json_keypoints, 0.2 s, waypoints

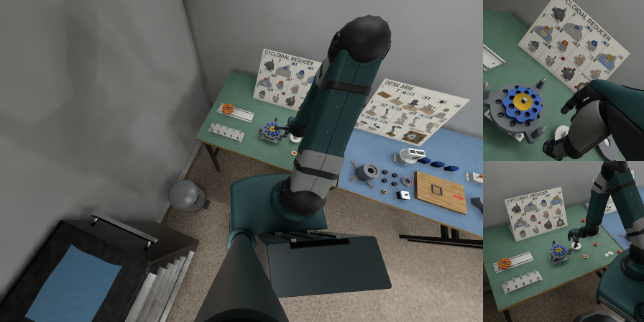R 460 -111 152, 3 7 -100, 91 -41 -1, 34, tips 15 13 124, 15 80 125, 7 44 75. Base. Camera -4 169 926, 36 -2 -93, -7 -100 0
{"arm": {"points": [456.5, -119.6, 271.4, 435.2, -99.7, 151.9, 484.5, -121.8, 151.6], "thumb": [15.1, 13.0, 124.4], "index": [15.3, 80.0, 125.4], "middle": [6.6, 43.9, 74.5]}, "base": [0.0, 0.0, 0.000]}

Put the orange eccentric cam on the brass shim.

{"arm": {"points": [385.6, -188.3, 240.8, 376.5, -160.6, 121.8, 414.2, -192.6, 121.7], "thumb": [15.6, 17.6, 123.8], "index": [15.9, 73.1, 124.9], "middle": [6.6, 43.9, 74.2]}}
